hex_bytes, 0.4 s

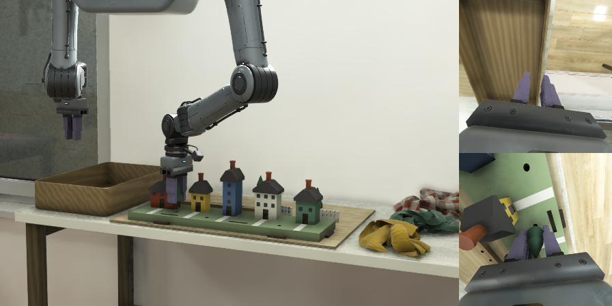R -147 442 2100, 0 100 0, -55 0 -84, 32. L -509 306 2413, 0 100 0, -87 0 50, 25. Base. Camera 517, 0 15 99, 100 -1 0

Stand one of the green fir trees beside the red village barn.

81A7FE8827E67DE7F7C0A800800800800800800BBA800800800
